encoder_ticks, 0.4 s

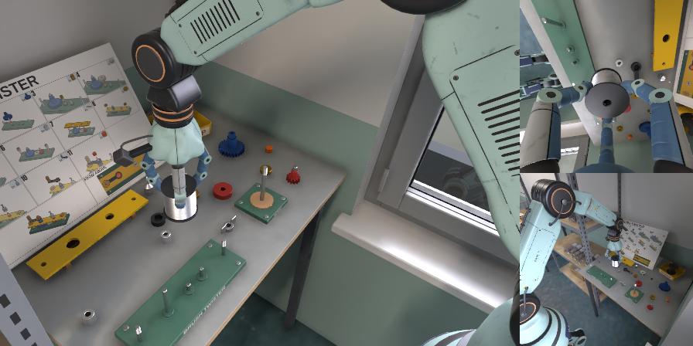R joints -19 28 93 -3 51 46, 491 172 164, 0 1 -100, 90 -43 0, 48, tips 0 -30 146, 28 16 146, -28 18 147. Torso joints 276. Base. Camera 24 407 660, 56 -51 -66, -62 -78 7
1835,2370,3108,2019,2626,2570,48,0,-30,146,28,16,146,-28,18,147,276,0,0,2048

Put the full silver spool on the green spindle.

1957,2322,3152,2037,2627,2539,33,0,0,131,-9,-4,123,8,-6,124,276,0,0,2048
